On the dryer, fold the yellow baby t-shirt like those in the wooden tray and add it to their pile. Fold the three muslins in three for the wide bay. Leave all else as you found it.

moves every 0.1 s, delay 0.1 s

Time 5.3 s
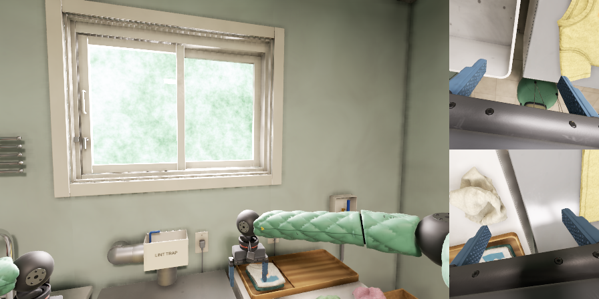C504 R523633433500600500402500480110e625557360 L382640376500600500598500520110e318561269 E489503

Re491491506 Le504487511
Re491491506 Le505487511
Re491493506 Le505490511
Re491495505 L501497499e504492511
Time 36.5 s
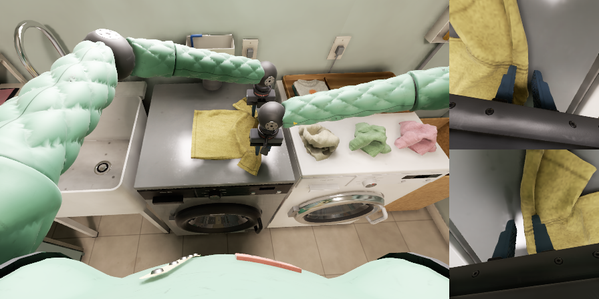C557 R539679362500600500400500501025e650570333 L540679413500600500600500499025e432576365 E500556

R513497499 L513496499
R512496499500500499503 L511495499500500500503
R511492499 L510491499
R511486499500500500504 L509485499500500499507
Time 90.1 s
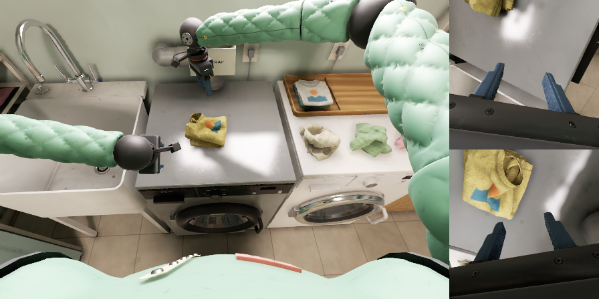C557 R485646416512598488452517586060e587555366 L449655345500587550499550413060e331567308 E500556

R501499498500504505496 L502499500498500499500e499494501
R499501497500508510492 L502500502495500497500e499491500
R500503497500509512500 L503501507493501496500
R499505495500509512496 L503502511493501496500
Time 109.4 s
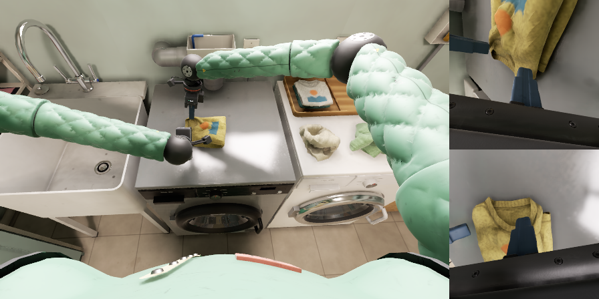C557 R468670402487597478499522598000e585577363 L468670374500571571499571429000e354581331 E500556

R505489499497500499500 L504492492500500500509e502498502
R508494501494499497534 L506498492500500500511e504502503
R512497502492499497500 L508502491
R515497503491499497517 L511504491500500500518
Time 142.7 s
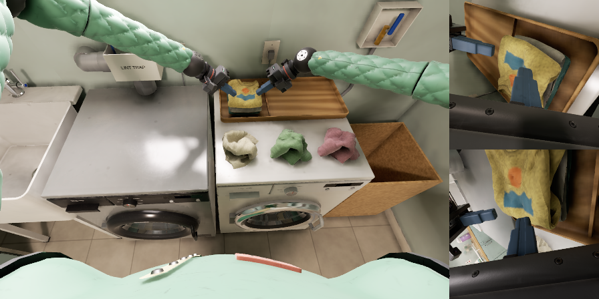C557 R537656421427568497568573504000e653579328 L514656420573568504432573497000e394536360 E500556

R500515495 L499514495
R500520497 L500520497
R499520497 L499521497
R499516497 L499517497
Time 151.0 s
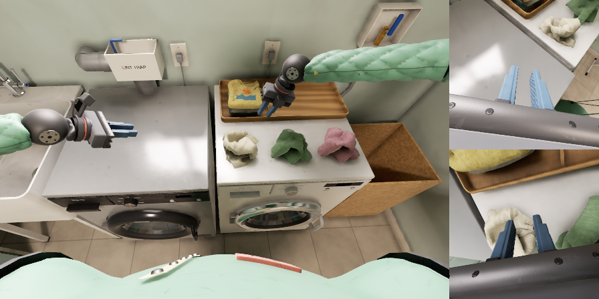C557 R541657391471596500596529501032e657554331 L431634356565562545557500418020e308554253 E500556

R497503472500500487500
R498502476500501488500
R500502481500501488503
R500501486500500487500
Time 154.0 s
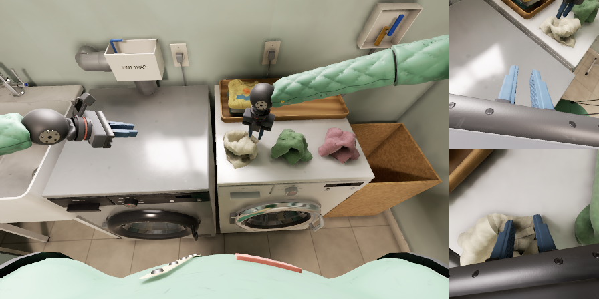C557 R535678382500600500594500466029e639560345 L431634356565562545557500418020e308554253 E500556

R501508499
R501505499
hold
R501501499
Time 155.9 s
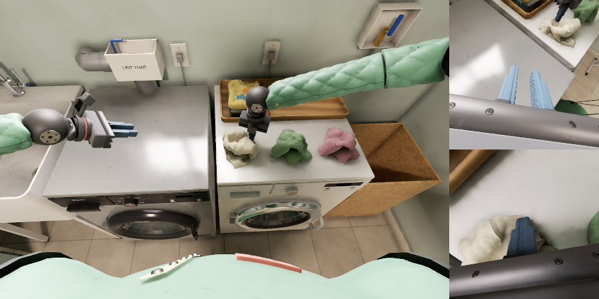C557 R532681383500600500594500466000e636563347 L431634357565562545557500418020e308554253 E500556

R500495498
R500488498e498494502
R500482498e499489502
R500479497
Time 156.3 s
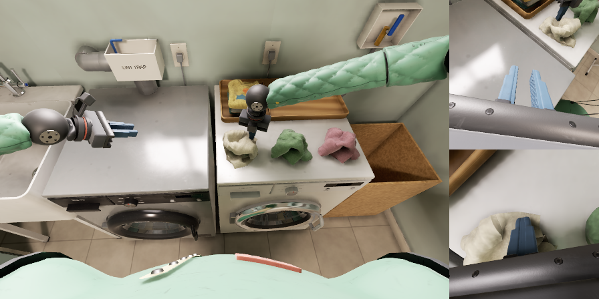C557 R532678383500600500594500466000e636562347 L431634356565562545557500418020e308554253 E500556

R500479496
R500478498
R500481498
R500486498
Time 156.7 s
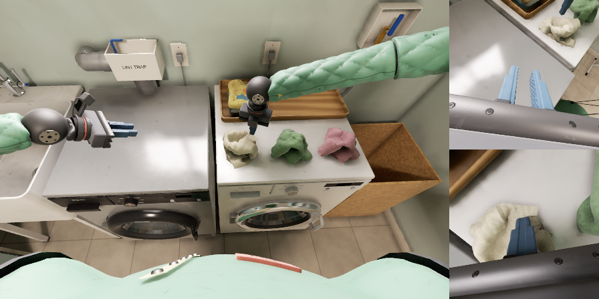C557 R531669382500600500594500466000e638556346 L431633356565562545557500418020e308554253 E500556

R500490498
R501494499
hold
hold
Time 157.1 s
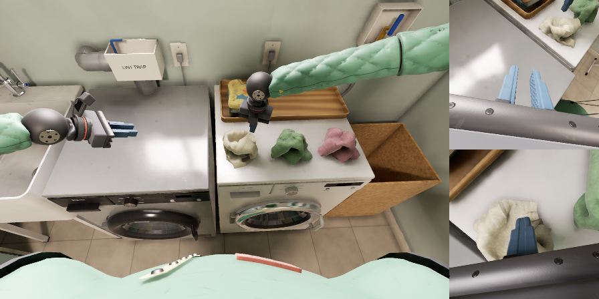C557 R531667382500600500594500466000e638555346 L431633356565562545557500418020e308554253 E500556

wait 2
R500502499500496500514
R500505500500493500528
R499509501500491500500
R499512501500490501540e490505506
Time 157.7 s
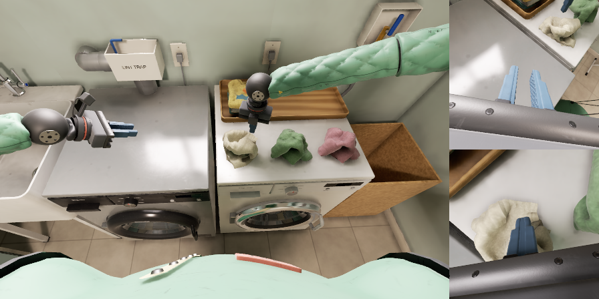C557 R531668382500600500596500471001e638555346 L431633356565562545557500418020e308554253 E500556

R499514501500490501500e490506506
R499513500500491500500e492507505
R500512499
R501510499501498500500
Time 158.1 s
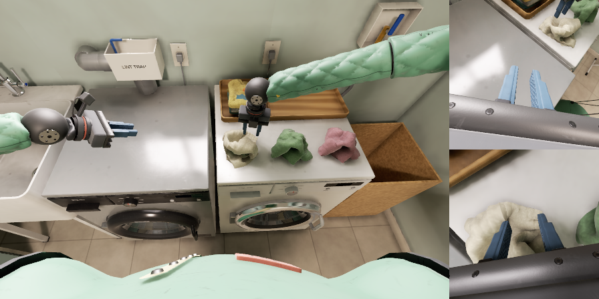C557 R530674383500600500599500485041e635558348 L431633356565562545557500418020e308554252 E500556

R501510499
R501510499
R501510499
R501508499
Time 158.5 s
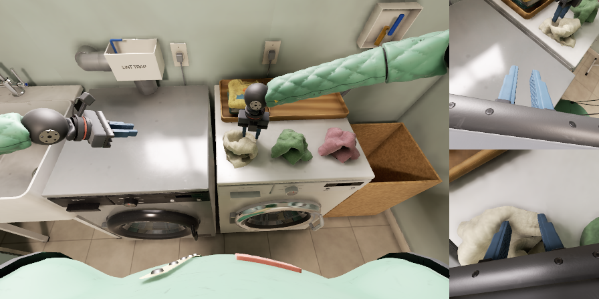C557 R530679383500600500599500486041e634561348 L431633356565562545557500418020e308554253 E500556

R500506499
R500503499
R501502499
hold
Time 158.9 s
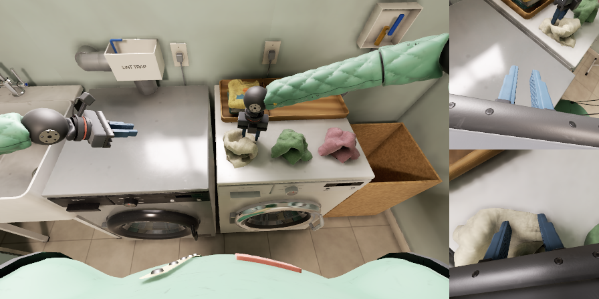C557 R530681383500600500599500486041e634562348 L431633356565562545557500418020e308554253 E500556

hold
R501502499500500500495
hold
hold
hold
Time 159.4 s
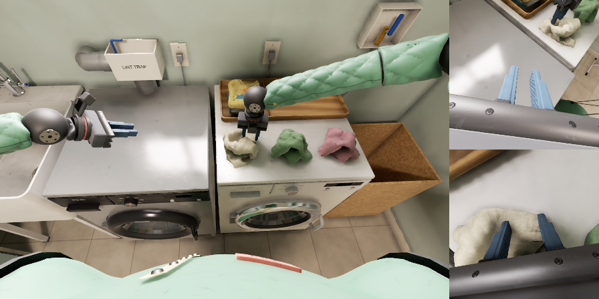C557 R530681383500600500599500486036e634562349 L431633357565562545557500418020e308554253 E500556

R501502498500500500495
hold
hold
hold
R501502498500500501494
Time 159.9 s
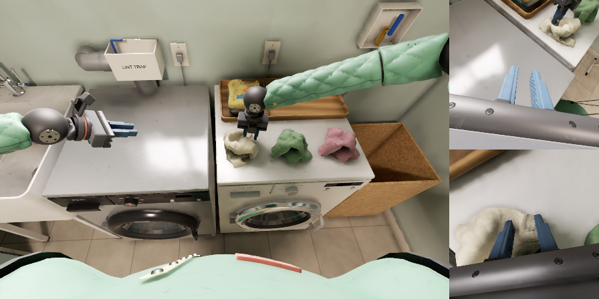C557 R530681383500600501599500486032e634562349 L431633357565562545557500418020e308554253 E500556

hold
hold
hold
R501502499499500500496
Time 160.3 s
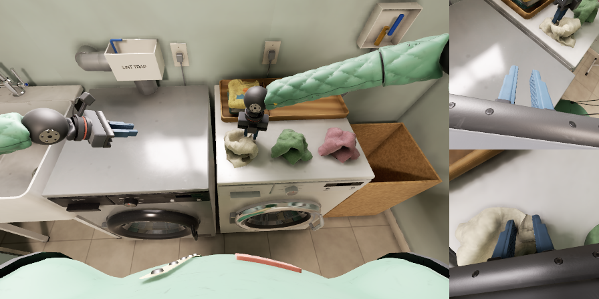C557 R530681383500600501599500486026e634562348 L431633357565562545557500418020e308554253 E500556

hold
hold
hold
R501502499501500500494
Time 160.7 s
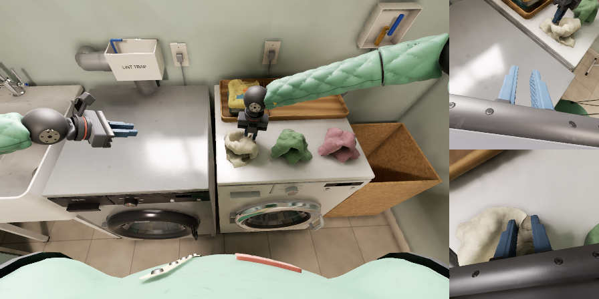C557 R530681383500600500599500486022e634562349 L431633357565562545557500418020e308554253 E500556

hold
hold
hold
R501502498500500500495
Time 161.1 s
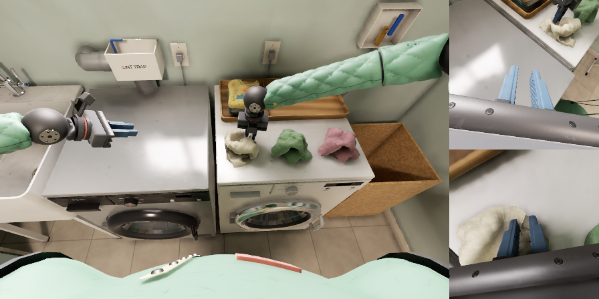C557 R530681383500600500599500486016e634562349 L431633357565562545557500418020e308554253 E500556

hold
hold
hold
R501502498500500501494
hold
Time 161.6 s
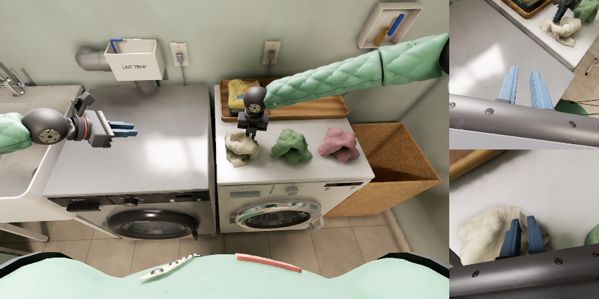C557 R530681383500600501599500486002e634562348 L431633357565562545557500418020e308554253 E500556

R501502499499500500505
hold
R501502499500500500495
hold
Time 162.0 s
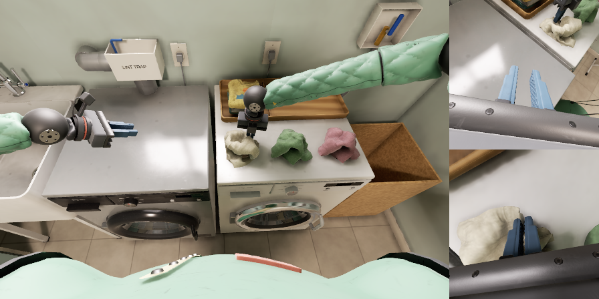C557 R530681383500600500599500486003e634562349 L431633357565562545557500418020e308554253 E500556

hold
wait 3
R501499498500499500500
R501494497500497500500
R500487497500496500500
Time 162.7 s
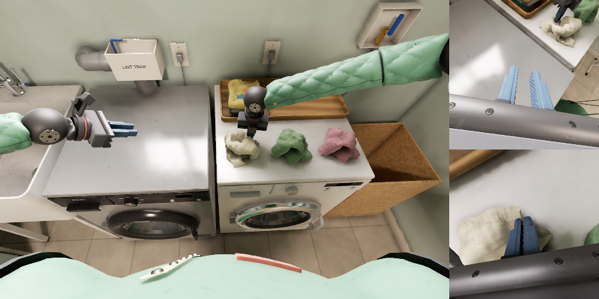C557 R530680383500600500599500488002e634561348 L431633357565562545557500418020e308554253 E500556

R500480497500496500500e498489502
R499474496500496500500e498486502
R498470496500496500500e500485501
R498468495500496500500e502483500
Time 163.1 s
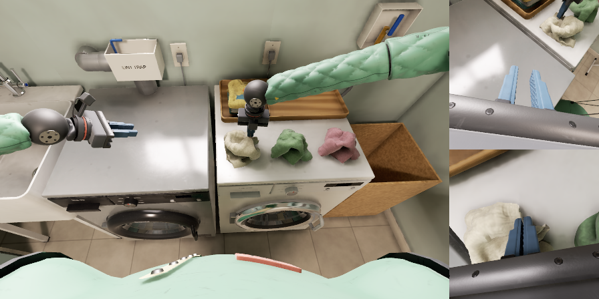C557 R529671382500600500600500494002e635555348 L431634356565562545557500418020e308554253 E500556

R498468495500496500500
R498467496500496500500
R498467495500496500500
R498468495500493500500
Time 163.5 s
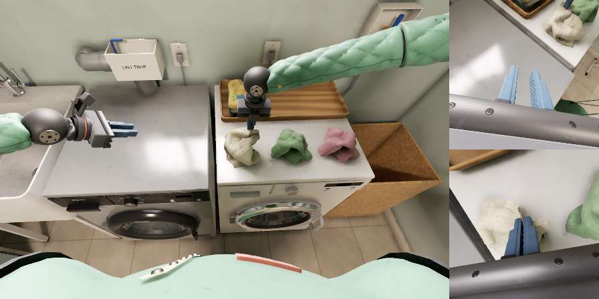C557 R528658380500600500600500499002e637548347 L431633356565562545557500418020e308554253 E500556

R497467495500489500500e497483501
R497466495499487500500e497481501
R496463495500486500500e498480500
R496462495500486500500e499481499
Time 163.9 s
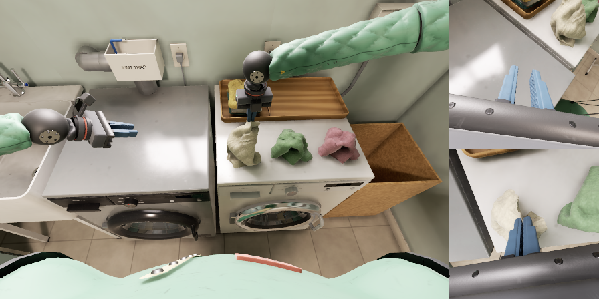C557 R526646379500600500599500514002e638542346 L431634356565562545557500418020e308554253 E500556

R496459495500486500500e498480499
R495458494500487500500e498482499
R495458494500487500500e497481499
R495459494499487500500e496481499
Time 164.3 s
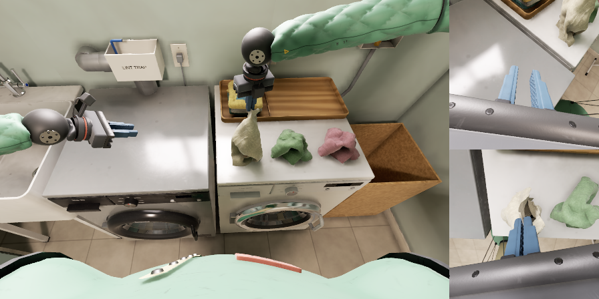C557 R524627377500600501594500535002e639531344 L431634356565562545557500418020e308554253 E500556

R494458494499486500500e496481499
R493457495500486500500e496481499
R493459495500487500500e494483500
R492461494500487500500e495484500
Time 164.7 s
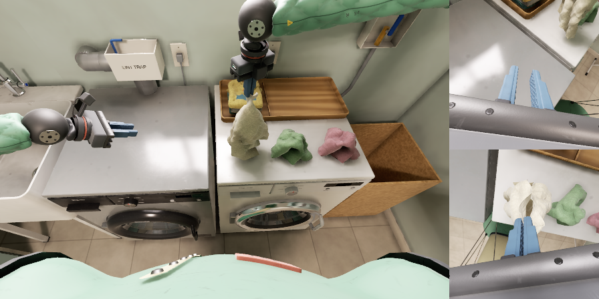C557 R521610375500600500585500553002e638522342 L431634356565562545557500418020e308554253 E500556

R492462494500487500500e492485501
R492465495500487500500e491488502
R491466496500486500500e492488502
R491470496500486500500e491490503
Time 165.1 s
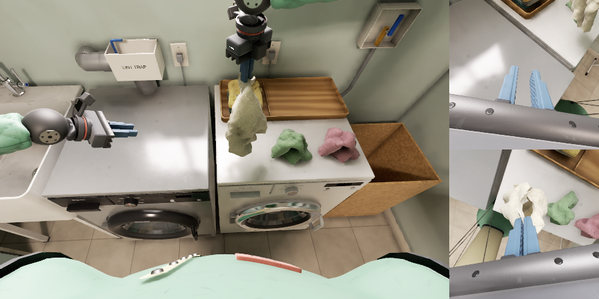C557 R517595373500600500573500568002e637515342 L431633356565562545557500418020e308554253 E500556

R490473496500487500500e488492505
R488476496500488500500e487493506
R486478497500489500500e485493507
R482478497500489500500e481493509
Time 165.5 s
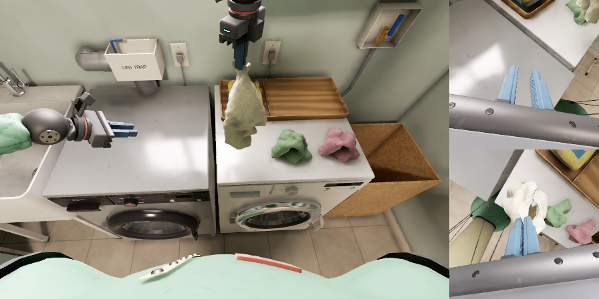C557 R511586372500600500560500580002e633510343 L431633357565562545557500418020e308554253 E500556

R478477497500489500500e477493511
R475478496500489500500e474492512
R472479497500490501500
R470480497500490501500
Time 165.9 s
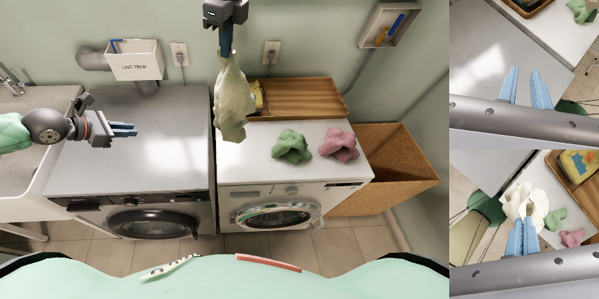C557 R501577372500600500547500588002e624506346 L431633356565562545557500418020e308554253 E500556

R469481496500489500500
R469481497500489500500
R469482497500489500500
R469483497500489501500e467495511
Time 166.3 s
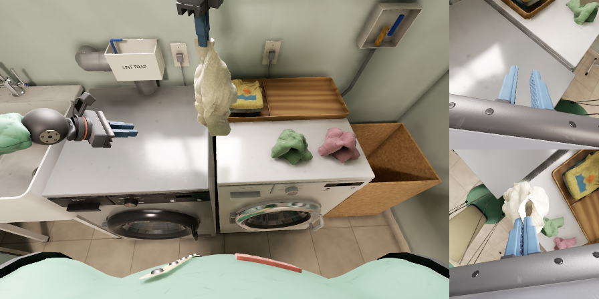C557 R489570371500600500535500594002e615504350 L432634356565562545557500418020e308554253 E500556

R471484497500489501500
R474485497500490500500
R476487497500490500500
R479489498501489500500
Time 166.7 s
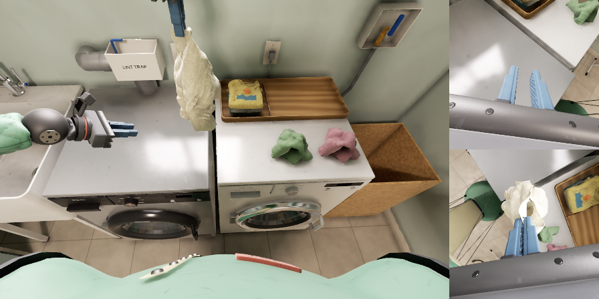C557 R476564370500600500518500598002e601500354 L432633356565562545557500418020e309554253 E500556

R483492498501489501500
R489493498500489501500
R494496498500490500500
R498497499500494500500
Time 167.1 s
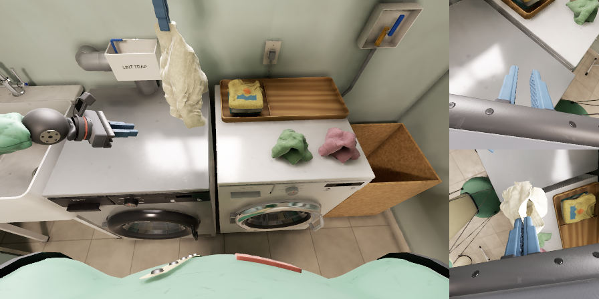C557 R470561370500600500504500600002e597501355 L432634356565562545557500418020e309554253 E500556

hold
hold
hold
hold
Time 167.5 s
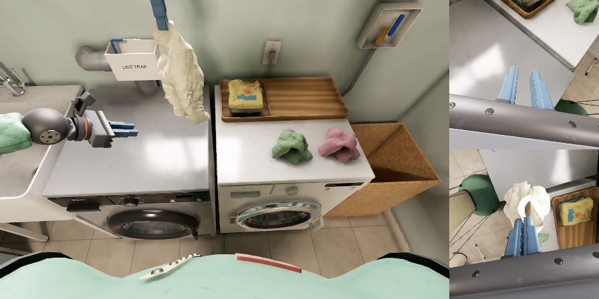C557 R469561370500600500501500600002e596501356 L432633356565562545557500418020e309554253 E500556

hold
R502499498
hold
hold
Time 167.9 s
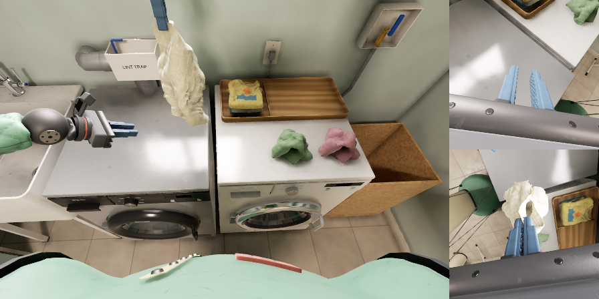C557 R470561370500600500501500600002e596501356 L432633356565562545557500418020e309554253 E500556

hold
hold
hold
hold
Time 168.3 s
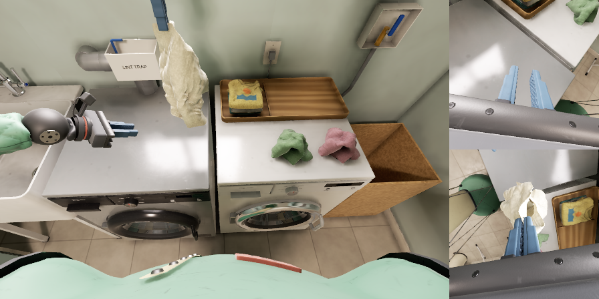C557 R470561370500600500501500600002e596501356 L432633356565562545557500418020e309554253 E500556

hold
hold
hold
hold
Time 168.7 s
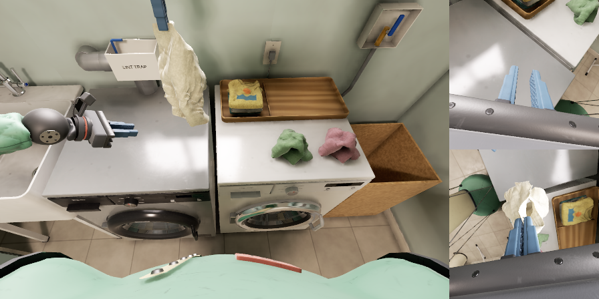C557 R470561370500600500501500600002e596501355 L432633356565562545557500418020e309554253 E500556

hold
hold
hold
hold
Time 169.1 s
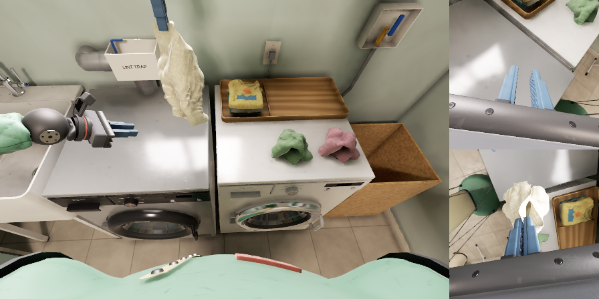C557 R470561370500600500501500600002e596501356 L432633356565562545557500418020e309554253 E500556

hold
hold
hold
hold
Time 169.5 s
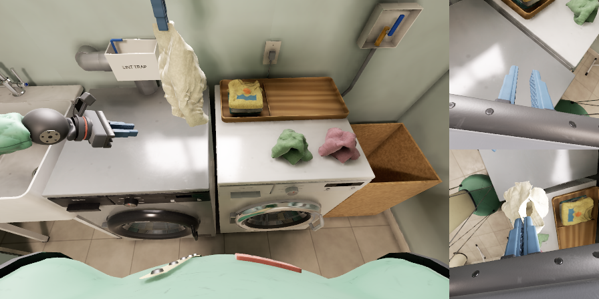C557 R470561370500600500501500600002e596501356 L432633356565562545557500418020e309554253 E500556

hold
hold
hold
hold
R502499499500492500500
